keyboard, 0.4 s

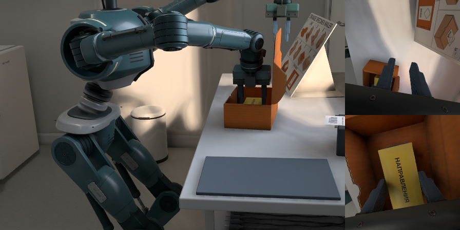R 235 407 1386, 8 96 26, 96 1 -30, 57. L 375 248 1625, -6 99 -10, 95 2 -30, 28. Base. Camera 1296, -2 30 95, 100 5 0

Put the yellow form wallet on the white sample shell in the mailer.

R> f5 z13
